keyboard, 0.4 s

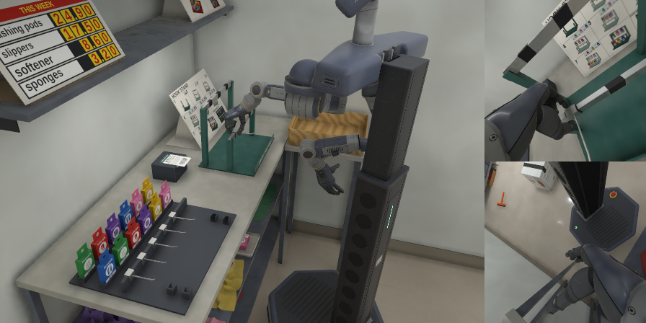R 440 966 1491, 68 43 59, 8 76 -65, 96, tips 15 -12 123, 21 106 124, 4 106 125, -13 107 122, -28 104 102. L -25 776 1561, -1 100 -3, 96 0 -29, 16, tips 16 -25 124, 16 -69 126, 7 -43 70, -10 -40 61, -22 -40 55. Base. Camera 944, 1 51 86, 100 -1 0

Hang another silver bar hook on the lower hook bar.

L> a1 r16 middle -1 0 2 ring 0 0 2 little 0 0 1
